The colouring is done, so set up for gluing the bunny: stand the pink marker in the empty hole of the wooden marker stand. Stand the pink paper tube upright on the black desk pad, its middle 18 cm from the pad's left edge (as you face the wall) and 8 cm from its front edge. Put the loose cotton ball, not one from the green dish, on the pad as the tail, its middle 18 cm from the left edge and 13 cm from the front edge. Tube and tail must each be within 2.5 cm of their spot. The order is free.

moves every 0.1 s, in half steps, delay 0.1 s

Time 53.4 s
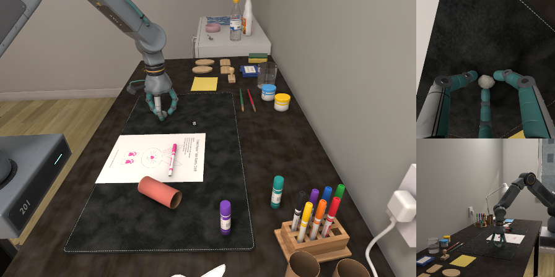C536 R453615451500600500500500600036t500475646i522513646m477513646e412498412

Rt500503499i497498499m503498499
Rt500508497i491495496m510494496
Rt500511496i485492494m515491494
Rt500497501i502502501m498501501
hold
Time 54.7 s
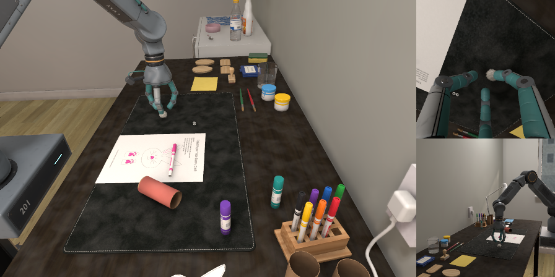C536 R456604444500599490500510599035t500475646i522513647m478513647e410493408

R543462387455500501500
R544482383452500499500
R542502384453500500500
R540512393456500500500
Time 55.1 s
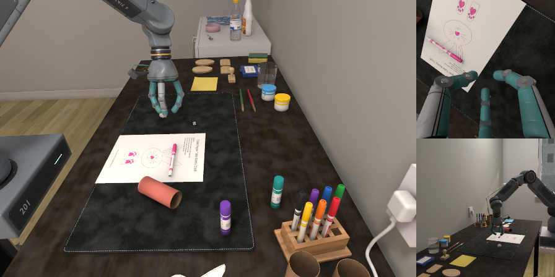C536 R462599426500594467500533594035t500475646i522513647m478513647e412494406

R533518410464500499500
R524516434472500500500
R513510459
hold
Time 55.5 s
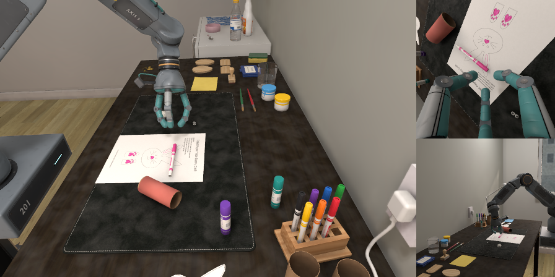C536 R468602411500585448500552585035t500475646i522513647m478513647e419500406

hold
hold
R498500499
hold
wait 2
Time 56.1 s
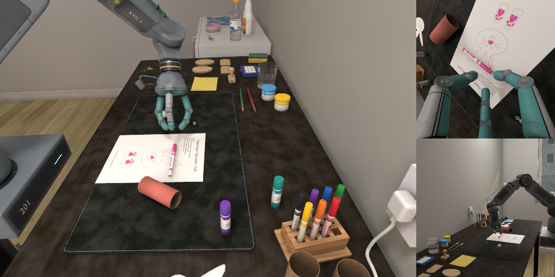C536 R468602410500585447500553585035t500475646i522513647m478513647e419500406

R499510489t500504501i495497500m505497500
R500522479
R499536467t500505500i495497500m505497500
R500542463500498500500t500504498i495497498m505497498
R501542467t500512495i486492493m515492493
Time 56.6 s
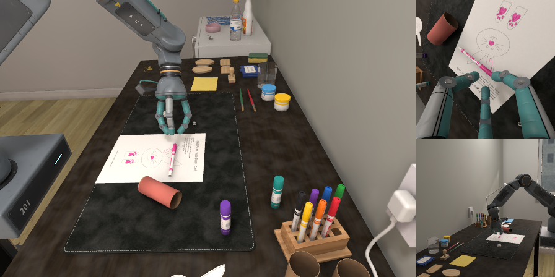C536 R469606407500585447500553585025t500479647i517510647m482510647e420501405

R499536476t500505498i494497497m506497497
R499528486t500508497i490494495m510494495
R499520492t500495503i507504504m493504504
R501512496
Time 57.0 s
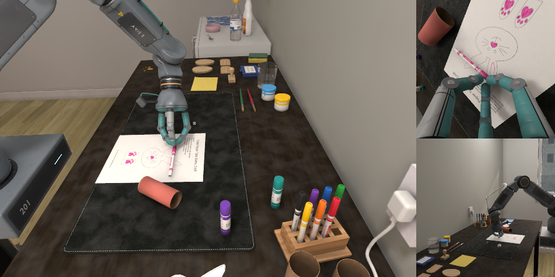C536 R469613403500585447499553585005t500488644i508505642m492505643e423503405

Ri509507505m491507505
hold
R498498499i502502501
Ri502502501
